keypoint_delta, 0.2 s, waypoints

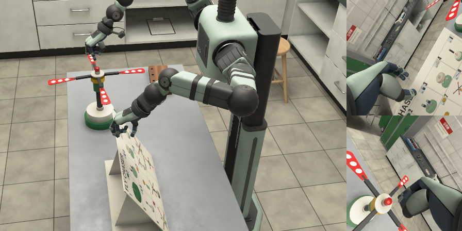R -282 967 1615, 1 100 0, -91 1 -41, 0, tips 20 38 69, 14 42 105, 5 37 65, -9 34 57. L -120 973 1149, -1 100 -1, 100 1 -5, 34, tips 12 -16 105, 20 -62 106, 5 -63 105, -8 -33 56. Base. Camera 1292, 2 61 79, 100 -4 0

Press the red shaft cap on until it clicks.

R500515500500500500500500500t498499498i500498499m500500498r500500500 L500500499504500501495500502t500501500i500500500m500500500r500500500 B500500500
